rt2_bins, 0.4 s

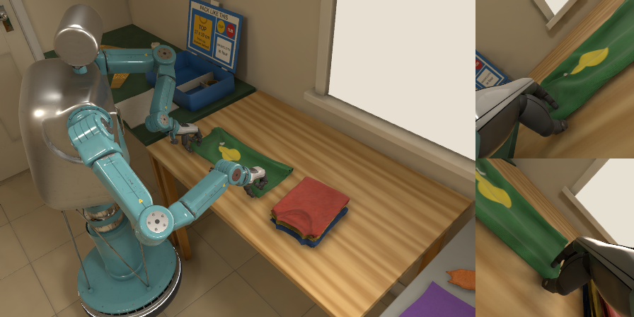R 544 -288 19, 11 4 -99, 92 38 12, 16, tips 15 25 124, 16 68 126, 6 44 74. L 411 52 19, 11 5 -99, -92 -37 -12, 16, tips 15 -25 124, 15 -69 125, 6 -43 74. Base. Camera 196 -1210 989, 23 73 -64, 93 -35 -7

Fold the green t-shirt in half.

0 128 128 124 128 128 128 212 128 128 128 128 128 128 128 128 128 129 128 124 128 128 128 212 128 128 128 128 128 128 128 128 128 128 128 128
